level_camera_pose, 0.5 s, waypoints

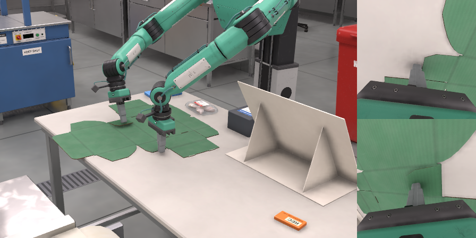R -216 735 1785, 18 94 -28, -52 34 78, 0. L -55 744 1536, -1 100 1, -53 -1 84, 0. Base. Camera 759, 0 38 93, 100 -1 0
R446684696518594472448534578000 L486686634499600501447499584000 B500500500

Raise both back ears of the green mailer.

R446686696 L484687637499600501446499584000 B500500501
